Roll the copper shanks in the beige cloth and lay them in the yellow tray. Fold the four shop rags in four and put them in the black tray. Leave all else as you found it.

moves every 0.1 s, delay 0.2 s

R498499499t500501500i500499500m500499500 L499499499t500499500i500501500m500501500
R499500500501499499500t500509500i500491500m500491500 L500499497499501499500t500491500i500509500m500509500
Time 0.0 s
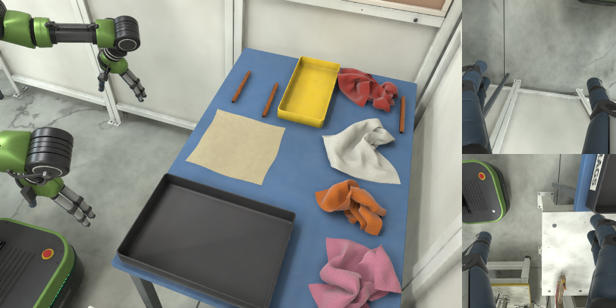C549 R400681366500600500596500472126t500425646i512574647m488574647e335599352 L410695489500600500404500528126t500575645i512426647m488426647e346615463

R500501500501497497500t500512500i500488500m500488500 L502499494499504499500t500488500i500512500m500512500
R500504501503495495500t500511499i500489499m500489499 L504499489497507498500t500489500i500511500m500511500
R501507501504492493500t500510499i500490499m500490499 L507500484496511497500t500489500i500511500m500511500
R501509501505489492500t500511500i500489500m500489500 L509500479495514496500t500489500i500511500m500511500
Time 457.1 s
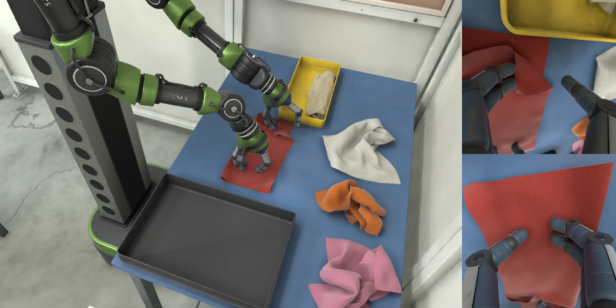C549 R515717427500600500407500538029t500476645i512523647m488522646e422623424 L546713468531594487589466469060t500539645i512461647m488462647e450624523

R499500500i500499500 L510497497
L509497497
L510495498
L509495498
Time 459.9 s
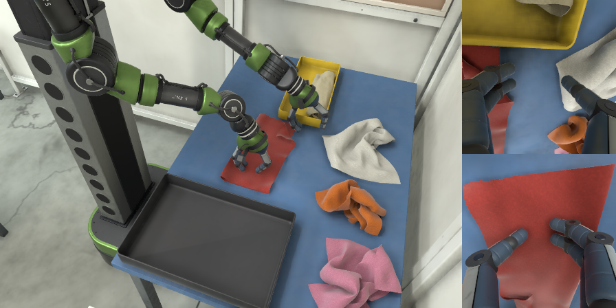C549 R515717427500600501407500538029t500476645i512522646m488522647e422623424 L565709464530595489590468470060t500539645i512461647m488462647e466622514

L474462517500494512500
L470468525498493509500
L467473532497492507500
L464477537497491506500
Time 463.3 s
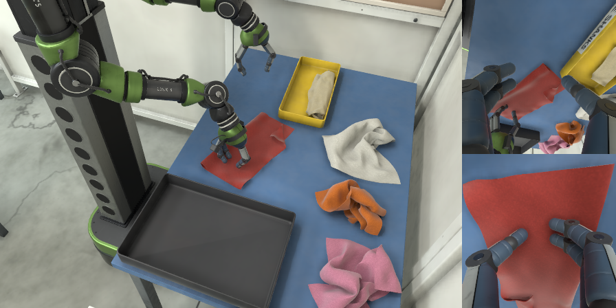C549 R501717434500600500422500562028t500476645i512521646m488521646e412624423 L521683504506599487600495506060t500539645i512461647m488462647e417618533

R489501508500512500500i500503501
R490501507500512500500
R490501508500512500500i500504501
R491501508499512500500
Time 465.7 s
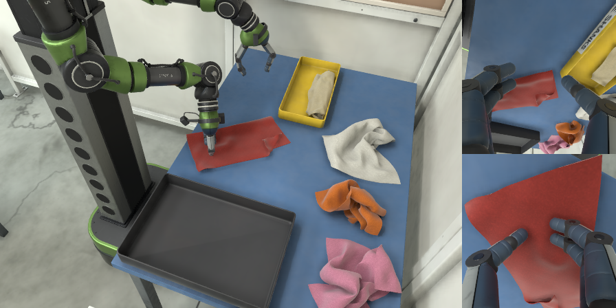C549 R484717448500600500491500600029t500476645i512522647m488522647e416623427 L521683504506599487600495506060t500539645i512461647m488462647e417618533

R491501509500513500500m500502500
R492501508500512500500
R492501508500512501500i500502500
R492500508500512501500
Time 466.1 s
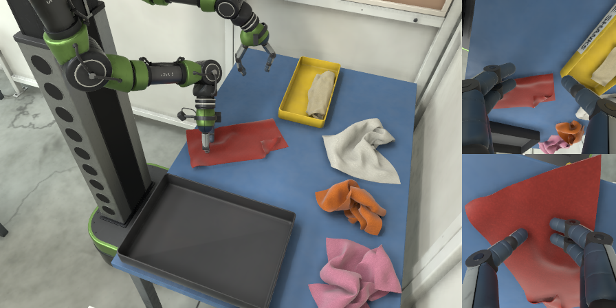C549 R481717451500600500505500600029t500476645i512522647m488522647e416623428 L521683504506599487600495506060t500539645i512461647m488462647e417618533

R491500508500512501500
R491501508500512500500
R491501508500512500500
R491501508500512500500
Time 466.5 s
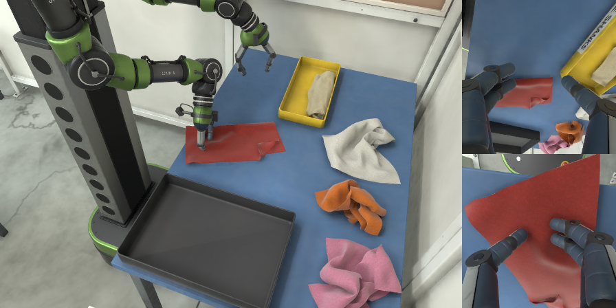C549 R479717454500600500518500598029t500476645i512523647m488523647e418623429 L521683504506599487600495506060t500539645i512461647m488462647e417618533

R492500508500511500500
R493501507500509500500
R495501505500507500500
Ri500501501
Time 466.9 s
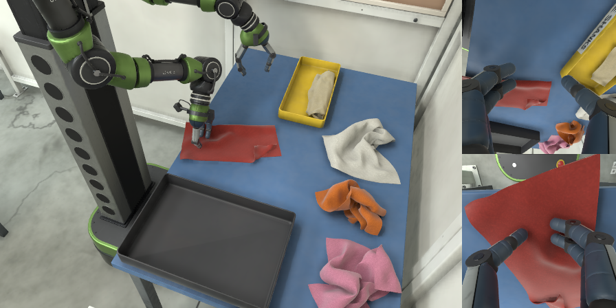C549 R476717456500600500531500595029t500476645i512523646m488523647e418623429 L521683504506599487600495506060t500539645i512461647m488462647e417618533

Rm500500501
hold
hold
hold
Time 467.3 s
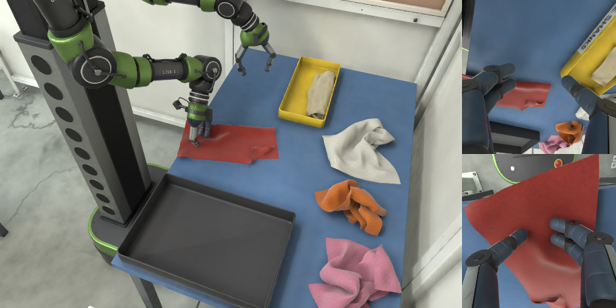C549 R475717457500600500537500593029t500476645i512522647m488523647e418623430 L521683504506599487600495506060t500539645i512461647m488462647e417618533

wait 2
R499500500500501501500m500501500
R498501500500502501500
R498501500500503501500
hold
R499500500500503500500
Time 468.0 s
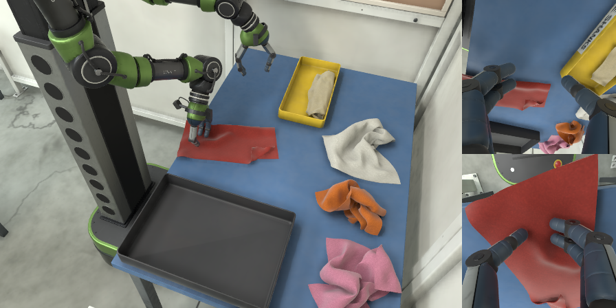C549 R475717458500600500538500592029t500476645i512522647m488523647e419623430 L521683504506599487600495506060t500539645i512461647m488462647e417618533

hold
R498501500499503500500
R498501500499503500500
R498501500500503500500m500499500
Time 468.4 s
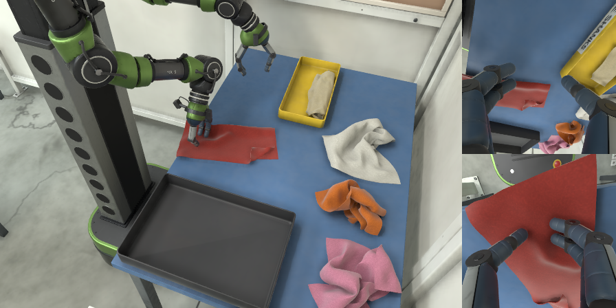C549 R475717458499600500541500591029t500476645i512522647m488523647e419623430 L521683504506599487600495506060t500539645i512461647m488462647e417618533

R498500500500503500500i500502500
R498500500500503500500
hold
R499501500500502500500
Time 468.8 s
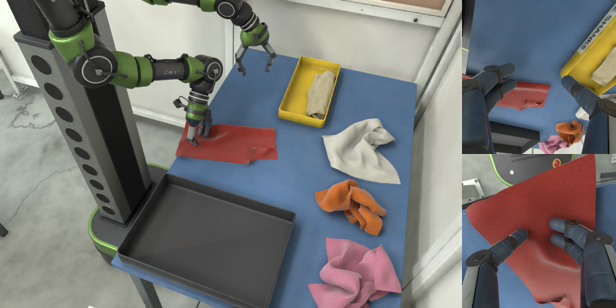C549 R475717458500600500544500590029t500476645i512522647m488523647e419623430 L521683504506599487600495506060t500539645i512461647m488462647e417618533

R499501500500503500500i500501500
R499501500500503500500m500499500
R498501500500503500500
R498500500500503500500
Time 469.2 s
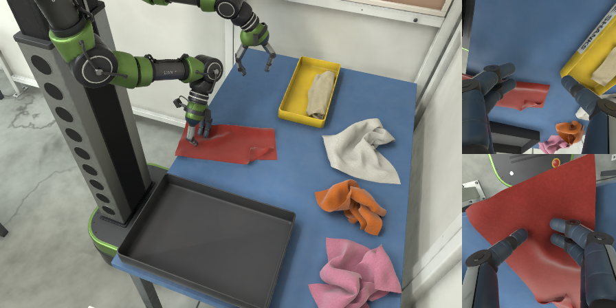C549 R474717458500600500546500589029t500476645i512523646m488523647e419623430 L521683504506599487600495506060t500539645i512461647m488462647e417618533

R498500500500503500500
R498501499500503500500m500499500
R498501500500503500500
R498501500500503500500
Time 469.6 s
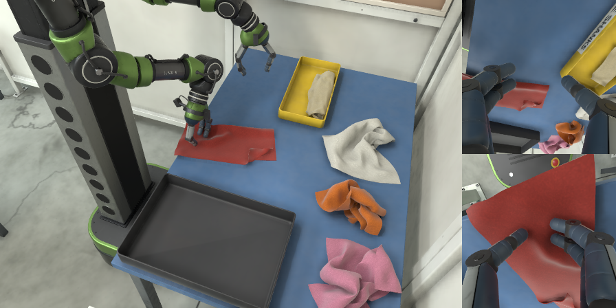C549 R474717458500600500549500587029t500476645i512523646m488523647e419623430 L521683504506599487600495506060t500539645i512461647m488462647e417618533

hold
R498501500500503501500i500500501
hold
R498500500500503500500m500499500
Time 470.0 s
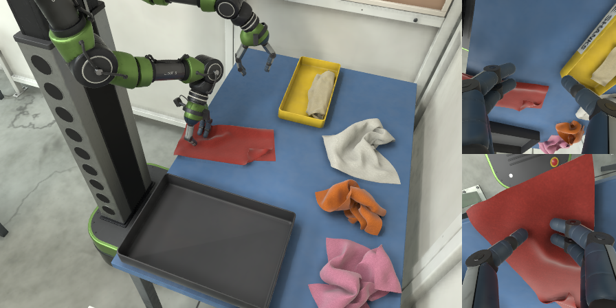C549 R474717458500600500552500586029t500477645i512523646m488522647e419623430 L521683504506599487600495506060t500539645i512461647m488462647e417618533

R498501500500503500500
R498501500500503500500
R498501500500503500500m500499500
hold
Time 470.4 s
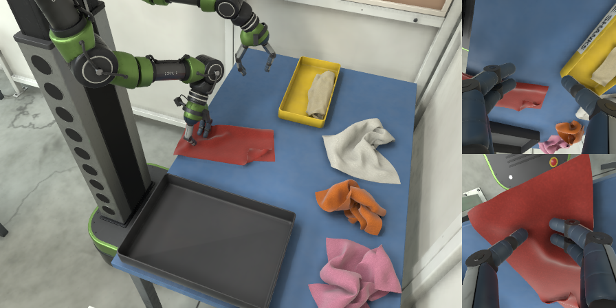C549 R474717458500600500555500584028t500477645i512522647m488522647e419623430 L521683504506599487600495506060t500539645i512461647m488462647e417618533

R498501499500503500500
Ri500502500
R497501500500503501500
R497500500500503500500
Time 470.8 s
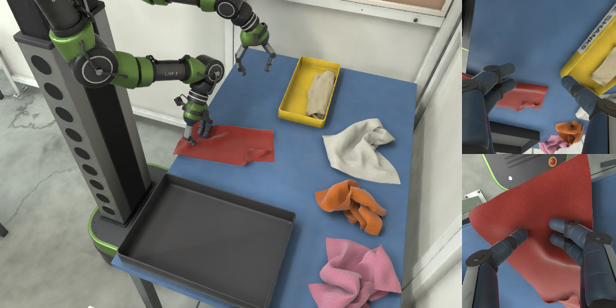C549 R474717458500600500557500582028t500477645i512522647m488522647e419623430 L521683504506599487600495506060t500539645i512461647m488462647e417618533

R497501500499503500500
R498501500499503500500
R498501500500503500500
hold
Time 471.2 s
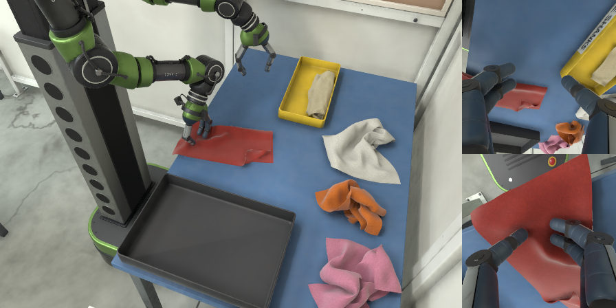C549 R473717458500600500560500580029t500477645i512523646m488522646e419623430 L521683504506599487600495506060t500539645i512461647m488462647e417618533

R498501500500503500500
Ri500501501
R498500500500503501500
R498501500
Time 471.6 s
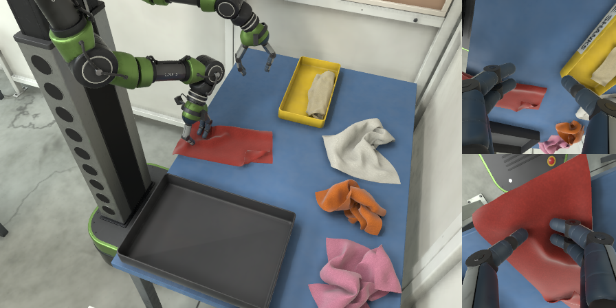C549 R473717458500600500562500578029t500477645i512522646m488522646e419623430 L521683504506599487600495506060t500539645i512461647m488462647e417618533

R498501500500502500500
R498501500500502500500
hold
hold
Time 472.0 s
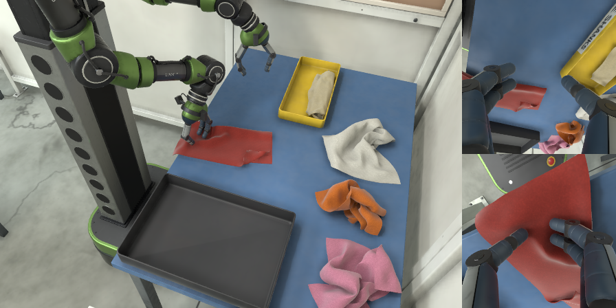C549 R473717458499600500564500577028t500477645i512522647m488522647e420623430 L521683504506599487600495506060t500539645i512461647m488462647e417618533

hold
R500493499500498500500t500491500i500511500m500509500 L497500498500501499500
R501484499500496500500t500481500i500521500m500519500 L495501496500502498500
R502474498499492499500t500484500i500520499m500518500 L492502493499502496500
R502469498498489499500t500492500i500509500m500510500 L490503491499503494500
